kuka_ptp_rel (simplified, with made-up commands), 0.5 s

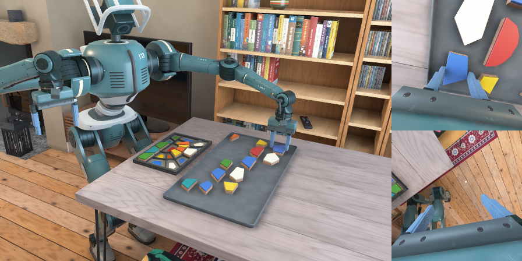R joints 122 96 -97 136 -74 109 -137, 260 -362 207, 0 0 -100, 0 -100 0, 110. L joints 88 36 -111 37 -73 75 -71, 604 415 25, 0 0 -100, -94 -34 0, 52. Torso joints 260. Base. Camera 1280 -700 621, -67 63 -39, 67 74 2

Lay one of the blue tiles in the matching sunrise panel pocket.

R: PTP_REL {A1 -0.22, A2 0.19, A3 -0.24, A4 0.12, A5 -0.36, A6 -0.29, A7 -0.15}
L: PTP_REL {A1 8.50, A2 6.56, A3 -3.39, A4 25.26, A5 -3.17, A6 -0.80, A7 5.98}
L: GRIP(42.2)
SET_torso({t1 2.0})
